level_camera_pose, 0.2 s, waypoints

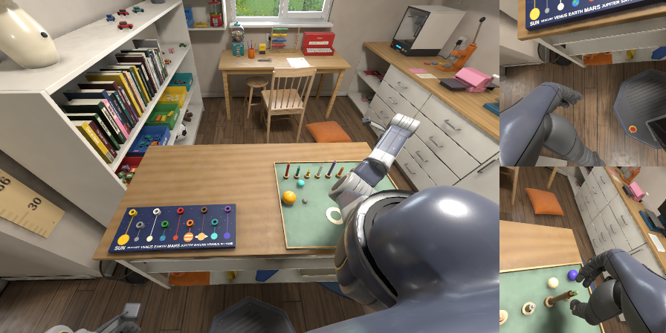R 540 562 581, -1 100 0, 65 0 76, 27, tips 15 26 124, 23 68 126, 6 68 125, -10 40 66, -21 39 60. L -262 593 -36, 31 85 -43, 50 -53 -68, 96, tips 15 12 123, 21 -106 124, 4 -106 125, -13 -107 122, -28 -104 102. Base. Head -26 48. Camera 729, 0 74 67, 100 0 0
R635641395499600500565500576027t500500500i500500500m500500500r500500500l500500500 L434648241531585457550447432096t500500500i500500500m500500500r500500500l500500500 B500500500 E500500

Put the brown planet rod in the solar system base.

R635641395500600500565500576028 L434648241532585457550447432096
